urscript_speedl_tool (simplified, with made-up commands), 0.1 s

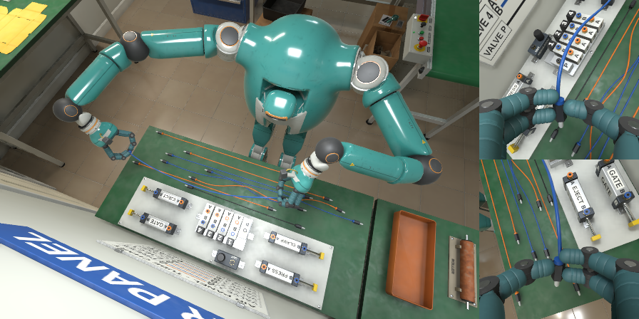R -450 746 359, 42 89 -20, -62 12 -78, 5, tips 0 -13 130, 12 8 131, -12 10 131. L 97 737 170, -50 78 -38, -17 34 92, 5, tips 0 13 130, 12 -9 130, -12 -10 131. Base. Camera 955, -5 92 39, 100 5 0

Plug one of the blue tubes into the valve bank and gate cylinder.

right: speedl(in_tool([0.043, 0.150, -0.024, -0.51, 0.53, 0.09]), a=5)
right: rq_move(255)
right: set_thumb([0.000, 0.000, 0.000])
right: set_index([0.000, 0.000, 0.000])
right: set_middle([0.000, 0.000, 0.000])
left: speedl(in_tool([0.119, -0.100, 0.092, 0.20, 0.32, -0.25]), a=5)
left: rq_move(255)
left: set_thumb([0.000, -0.011, -0.009])
left: set_index([0.000, 0.018, -0.003])
left: set_middle([0.000, 0.010, -0.005])
set_base([0.000, 0.000, 0.00])
